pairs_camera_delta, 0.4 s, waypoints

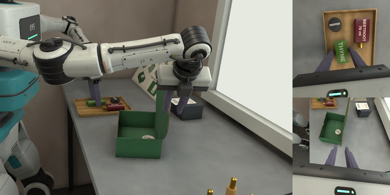R 76 33 808, -11 57 81, 99 3 12, 30. L -246 17 1360, 7 90 42, 46 35 -82, 63. Base. Camera 536, 8 -93 -35

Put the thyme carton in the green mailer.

R: position x=+0 y=+0 z=+0 rotation rx=+0.0 ry=+0.5 rz=+0.2 | L: position x=+0 y=+0 z=+0 rotation rx=+0.0 ry=+0.5 rz=+0.1 grip=-7 | base forward=+0 left=+0 turn_left=+0.0
